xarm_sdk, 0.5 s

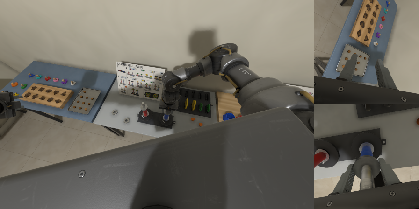R 389 -157 193, 0 0 -100, -37 -93 0, 51. L 538 609 393, 65 28 -71, 76 -25 60, 40. Base. Head -14 62. Camera 113 -15 861, 46 -11 -88, -24 -97 0
right.set_servo_cartesian([388.8, -157.5, 193.5, 179.9, 0.0, -21.9])
right.set_gripper_position(397)
left.set_servo_cartesian([538.3, 609.0, 392.9, 139.9, -22.1, 89.6])
left.set_gripper_position(309)
base.move(0.0, 0.0, 0.0)
head.move(-13.8, 61.9)

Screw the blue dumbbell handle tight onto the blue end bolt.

right.set_servo_cartesian([388.3, -156.1, 193.1, 180.2, -0.3, -85.5])
right.set_gripper_position(321)
left.set_servo_cartesian([538.2, 609.0, 393.0, 139.9, -22.1, 89.6])
base.move(0.1, 0.0, 0.0)
